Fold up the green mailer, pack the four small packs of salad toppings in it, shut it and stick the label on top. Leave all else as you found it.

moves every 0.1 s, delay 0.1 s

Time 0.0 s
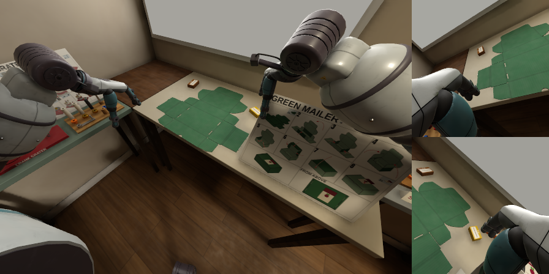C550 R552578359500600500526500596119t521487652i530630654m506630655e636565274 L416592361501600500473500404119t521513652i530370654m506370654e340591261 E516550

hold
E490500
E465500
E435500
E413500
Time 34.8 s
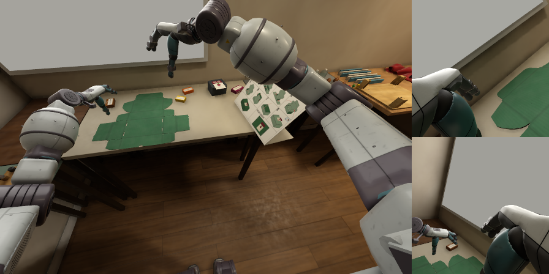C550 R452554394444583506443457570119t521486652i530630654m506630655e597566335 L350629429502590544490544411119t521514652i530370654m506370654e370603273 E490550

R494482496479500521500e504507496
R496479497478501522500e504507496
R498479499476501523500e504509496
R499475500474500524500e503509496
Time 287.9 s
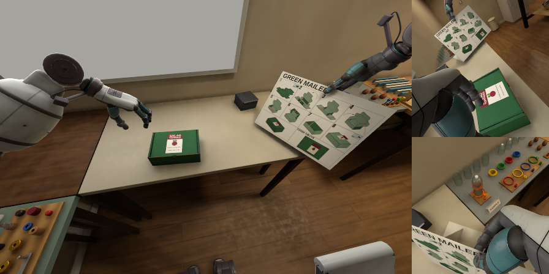C550 R625580381437577494561554558000t522551652i529569653m506570654e669538254 L425601351500600500402500481060t521482653i530402655m506402655e346580257 E490550

R463500508498478502500
R463500508498478502500
R463500508498478502500e489497532
R463500508498478502500e487495534
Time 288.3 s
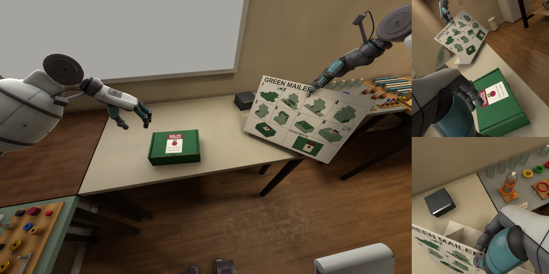C550 R610580383440575472538557572000t521551652i529569653m506570654e665538267 L425602351500600500402500481060t521482653i530402655m506402655e346580257 E490550

R464499508498479502500
R466500507498480502500
R468500506498481502500
R470500506498483502500
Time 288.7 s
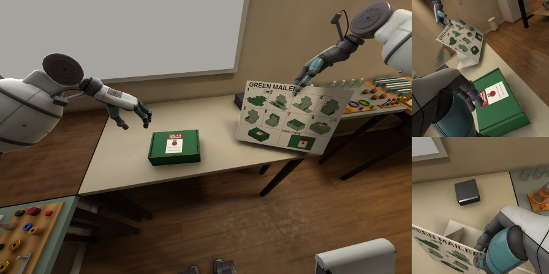C550 R595580385450573453513560579000t521551652i529569653m506570654e660536280 L425601351500600500402500481060t521482653i530402655m506402655e346580257 E490550

R471500505498484502500
R474499505499485501500
R477500504499487501500
R480500504499489501500
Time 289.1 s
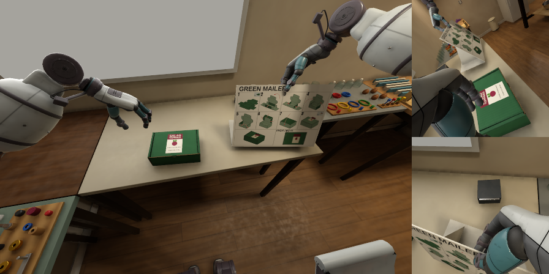C550 R584580387462571441493562578000t521551652i529569653m506570654e653537292 L425601351500600500402500481060t521482653i530402655m506402655e346580257 E490550

R484502502498491501500
R488503502499493500500
R492506502499495500500
R495509501e496499505
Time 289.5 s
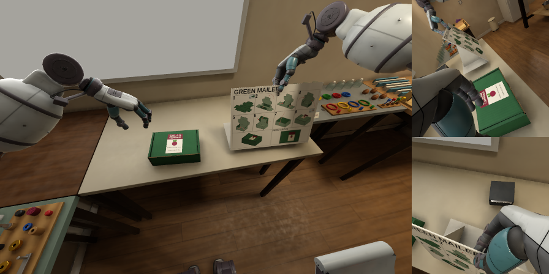C550 R578581388469570436483562576000t521551652i529569653m506570654e648537299 L425601351500600500402500481060t521482653i530402655m506402655e346580257 E490550

R497514500499499500500
R499515500
R500515500
R500510500
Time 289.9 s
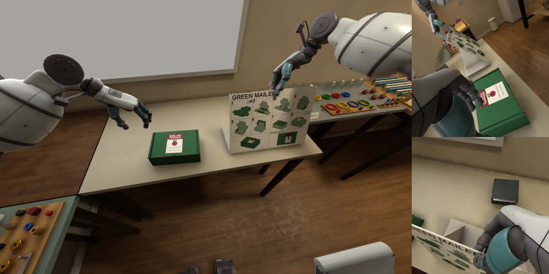C550 R577588388470569434481563575000t521551652i529569653m506570654e647538301 L425602351500600500402500481060t521482653i530402655m506402655e346580257 E490550

R500507500
R500506500
R500504499500500500500
hold
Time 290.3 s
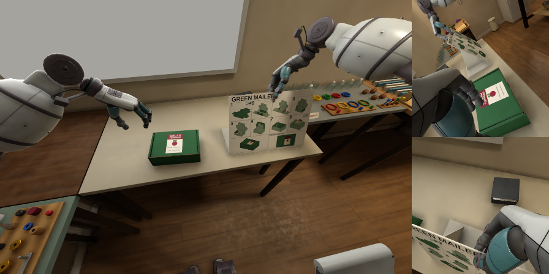C550 R577591389470569435481563575000t521551652i529569653m506569654e647540301 L425602352500600500402500481060t521482653i530402655m506402655e346580257 E490550

hold
hold
hold
R500501500
R500503500
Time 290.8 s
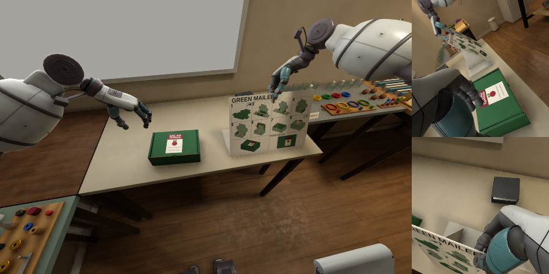C550 R577591388470570435481563575000t521551652i529569653m506569654e647540300 L425602351500600500402500481060t521482653i530402655m506402655e346580257 E490550

R500505500
R500499500
hold
hold
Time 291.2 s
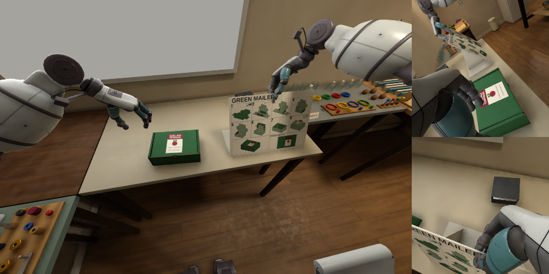C550 R577591388470569435481563575000t522550652i529568653m506569654e647540300 L425602352500600500402500481060t521482653i530402655m506402655e346580257 E490550

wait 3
R500501500t502514495i500493498m500495498 Lt500501500i500499500m500499500
R500502500t500504498i500498499m500498499 Lt500505500i500495500m500495500
R500502500t500499500i500501500m500501500 Lt500508500i500492500m500492500
Lt500510500i500490500m500490500
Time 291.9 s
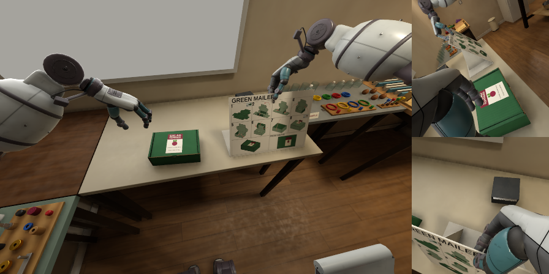C550 R577591388470570435481563575000t522549653i529568653m506569654e647540300 L425602352500600500402500481063t521484653i530400655m506400655e346580257 E490550

Ri500501500m500501500 Lt500511500i500489500m500489500
Rt500500499i500501500m500502500 Lt500511500i500489500m500489500
Rt500498499i500504500m500504500 Lt500511500i500490500m500489500
Rt500491500i500509501m500507501 Lt500511500i500490500m500490500
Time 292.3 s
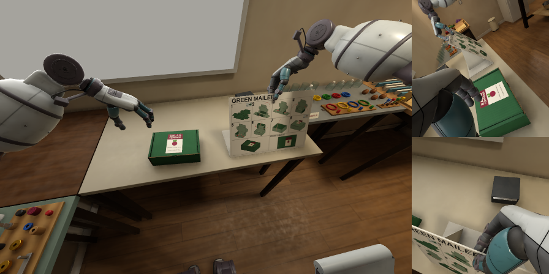C550 R577592388470569434481563575003t521547653i529570653m506570654e647540300 L425602352500600500402500481090t521497653i530386655m505386655e346580257 E490550

R500500500t500486500i500512501m500510500 Lt500511499i500491500m500490499
R500499500t500486501i500513501m500511500 L499498500t500509499m500490500
R500496502t500488500i500513500m500512500 L492492499i500495499
R499490505t500490500i500512500m500511500 L485485498
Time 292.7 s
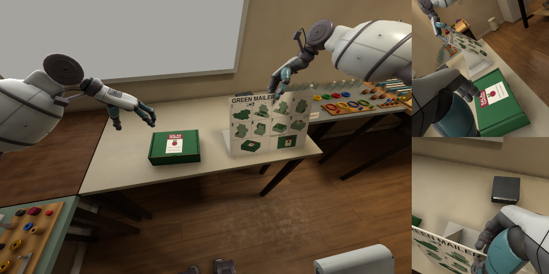C550 R577592388470569434481563575027t521534653i529583654m506581654e647540300 L425601351500600500402500481117t521511653i530374655m505373655e346580257 E490550

R497481511t500489500i500512500m500511500 L481481498
R497473516t500489500i500511500m500511500 L480480498
R499469517t500489500i500511500m500511500 L480481499t500501500
R504468514t500489500i500511500m500511500 L481482499
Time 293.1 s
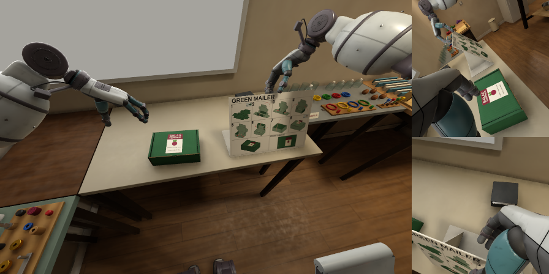C550 R576584393470569435481563575056t521521653i529598654m506596654e644539304 L418594351500600500402500481119t521513652i530372654m505370655e344576255 E490550

R520464507t500489500i500511500m500510500e498486501 L488488499
R538461498t500489500i500511500m500510500e506484492
R551460491t500489500i500510500m500510500
R552466488t500489500i500510500m500511500
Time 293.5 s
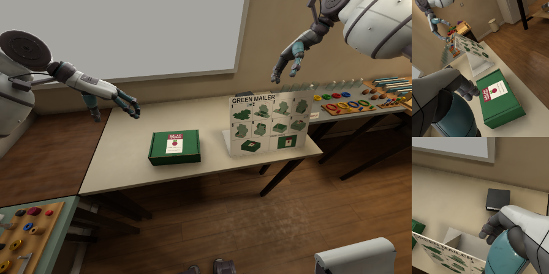C550 R584569396470569435481563575084t521507653i529613654m506610654e644533305 L412589350501600500402501481119t521514652i530372654m505370655e343573254 E490550

R533478493t500489500i500510500m500511500
R511493498t500490500i500506500m500511500
Rt501490499i500505499m500510500
Ri500504499
